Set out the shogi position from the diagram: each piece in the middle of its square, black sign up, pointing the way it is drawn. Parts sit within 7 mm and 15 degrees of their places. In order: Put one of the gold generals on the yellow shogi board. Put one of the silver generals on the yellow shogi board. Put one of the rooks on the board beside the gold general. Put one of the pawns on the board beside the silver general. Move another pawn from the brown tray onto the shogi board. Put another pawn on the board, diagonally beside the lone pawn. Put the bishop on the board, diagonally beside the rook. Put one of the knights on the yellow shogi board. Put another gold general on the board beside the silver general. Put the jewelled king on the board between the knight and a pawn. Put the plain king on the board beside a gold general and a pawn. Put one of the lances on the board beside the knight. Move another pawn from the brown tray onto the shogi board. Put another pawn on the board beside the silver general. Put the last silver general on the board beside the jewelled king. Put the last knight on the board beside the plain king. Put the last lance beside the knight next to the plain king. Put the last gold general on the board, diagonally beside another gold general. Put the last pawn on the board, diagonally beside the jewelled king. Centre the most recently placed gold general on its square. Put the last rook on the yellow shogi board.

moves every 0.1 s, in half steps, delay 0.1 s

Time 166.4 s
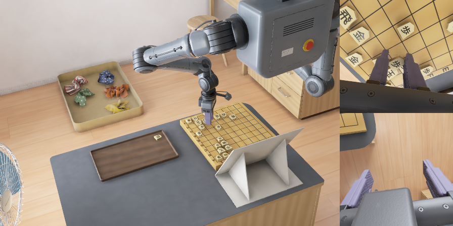C536 R584782722470595513459475587094e643763644 L526815654500600500470500405029e461716632

hold
L500500500
hold
L500504498
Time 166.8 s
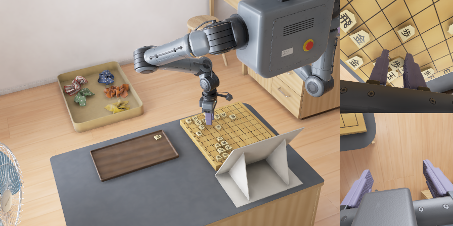C536 R584782722470595513459475587094e643763644 L526815654500600500469500405029e461716632

L499512494
L501520494
L501522498
L500518500
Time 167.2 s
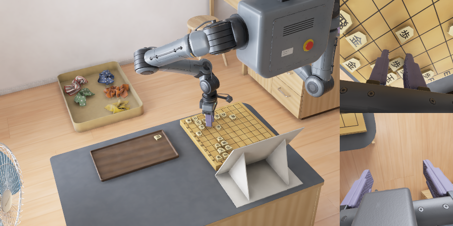C536 R584782722470595513459475588094e643763644 L526817653500600500469500405029e461717631

L500512500
L498506500500502500510
L498502500500502500506
L500500500
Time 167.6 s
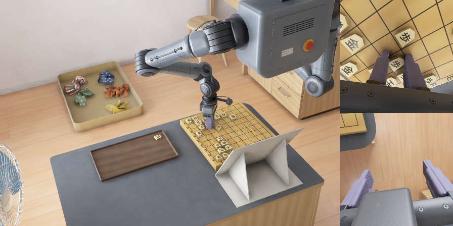C536 R584782722470595513459475588094e643763644 L526820653500600500468500405029e462718631

hold
hold
hold
L500496500
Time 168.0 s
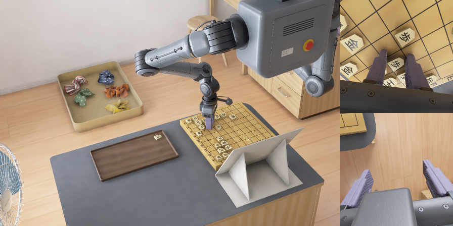C536 R584782722470595513459475588094e643763644 L526820653500600500468500405035e462718631

L500490500
L498482500
L500474500
L500470502500496500500
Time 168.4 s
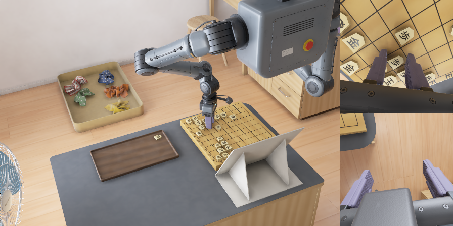C536 R584782722470595513459475588094e643763644 L526818653500600500468500405035e461717631

L500470508500490500500
L498478517500482500500
L496490528500470500500
L497498538500458500500
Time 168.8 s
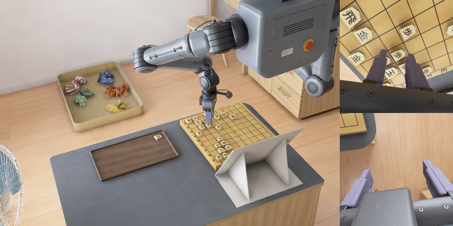C536 R584782722470595513459475588094e643763644 L526812655500600500476500403035e461715632

L496502546500448500500
L496500552500444500500
L496500552500442500500
L495500548500446500500
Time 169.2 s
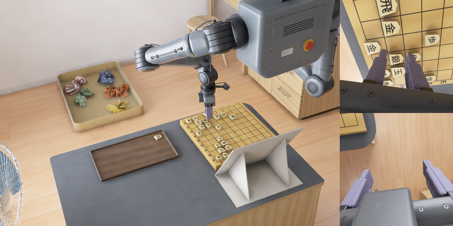C536 R584782722470595513459475588094e643763644 L525812665500600500513500401035e463715635

L497500540500454500500
L497502531500466500500
L499510521500478500500
L498510511500488500500
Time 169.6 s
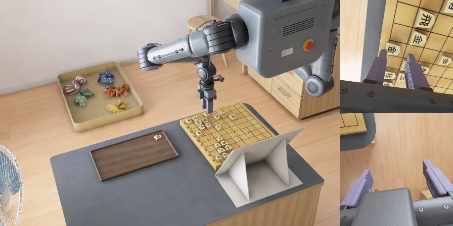C536 R584782722470595513459475587094e643763644 L524812674500600500546500411035e465717638

hold
hold
L500514500500512500503
L500528502500522500500
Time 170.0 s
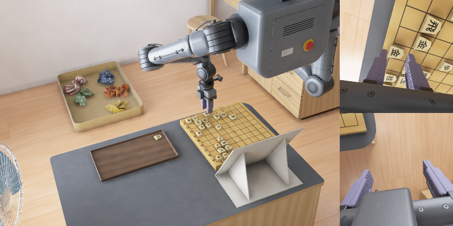C536 R584782722470595513459475587094e643763644 L524813675500600500551500414035e466717639

L500528500502516500500
L500522500502506500500
L500516498
L502510501
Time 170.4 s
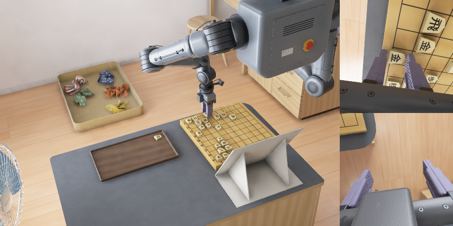C536 R584782722470595513459475588094e643763644 L524819675500600500542500409035e467719639

hold
L500500500
L500500498500500500486
hold
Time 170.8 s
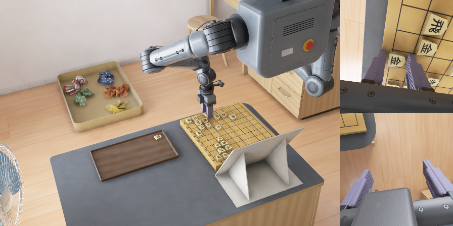C536 R584782722470595513459475587094e643763644 L524820675500600500542500409038e467720639

L500500500
hold
hold
hold
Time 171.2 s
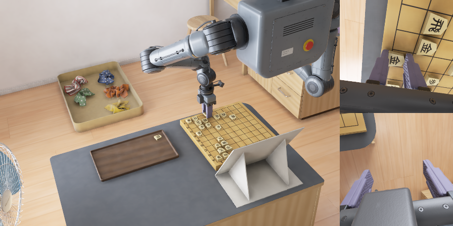C536 R584782722470595513459475588094e643763644 L524820675500600500542500409029e467720639

L500496500
L500482500500500500493
L500470500500500500504
L501474494500502500500e493482506
L501486487
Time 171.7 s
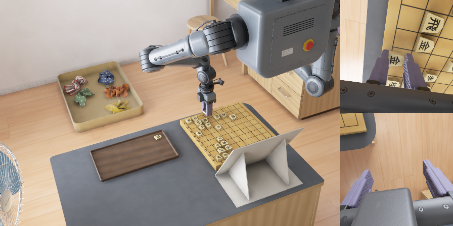C536 R584782722470595513459475587094e643763644 L524817675500600501542500409029e466718639

L502494489500502500500
hold
hold
hold
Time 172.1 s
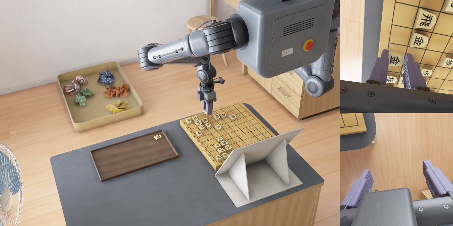C536 R584782722470595513459475588094e643763644 L524815674500600500540500408029e465717639

hold
hold
L502508500
L504518499498500500500
L502522500
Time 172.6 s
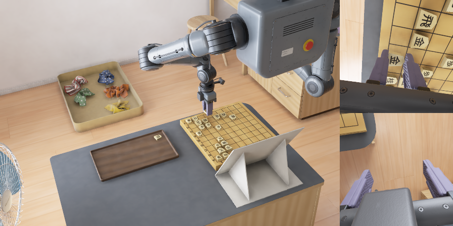C536 R584782722470595513459475588094e643763644 L524817673500600500540500409029e466718639

L500522500
L500516500
L502510500500500500510
L500504500500500500506
